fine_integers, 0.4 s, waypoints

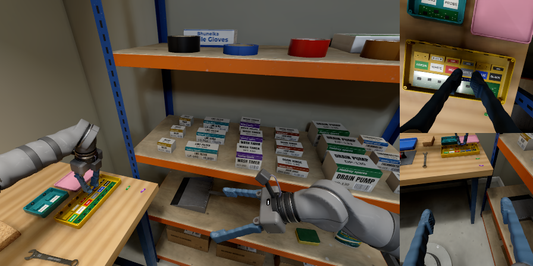R 438 -101 152, 40 74 -54, 91 -40 11, 124. L 666 367 60, 7 21 -97, 93 -36 -1, 16. Camera 110 -8 602, 86 -8 -50, -9 -100 0
43796,-10136,15188,-19945,-13822,-11802,12400,66561,36662,5981,-24676,-16967,-2748,1628

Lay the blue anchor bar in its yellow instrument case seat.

43789,-10136,15195,-19925,-13818,-11805,12400,71053,37811,4227,-24798,-16933,-2888,1494
